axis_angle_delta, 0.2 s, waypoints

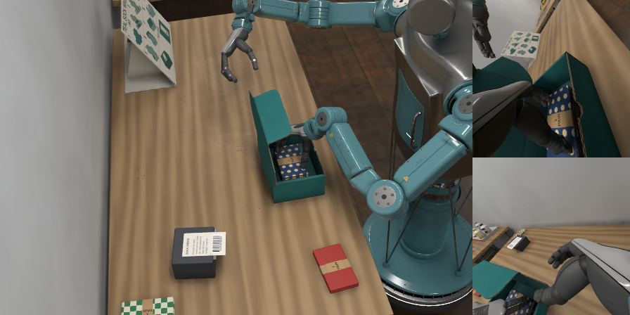R 603 -202 1034, -29 80 -53, 94 13 -32, 57, tips 15 10 124, 21 83 125, 4 83 125. L 500 1 845, 26 15 -95, -54 84 -1, 84, tips 14 2 125, 20 -97 125, 4 -97 125. Base. Camera 781 1240 2119, -6 -70 -71, -99 16 -7

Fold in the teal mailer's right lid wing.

right position: 4.2 0.9 -2.7; rotation: -0.39 -0.92 0.03 8.1; gripper: 5.8; thumb: 0.0 0.0 0.0; index: 0.0 0.0 0.0; middle: 0.0 0.0 0.0
left position: 0.0 0.1 -0.6; rotation: 0.39 0.84 0.37 1.1; gripper: 8.4; thumb: 0.2 -0.1 0.0; index: 0.1 0.1 0.0; middle: 0.0 0.1 0.0
base: 0.0 0.0 0.0
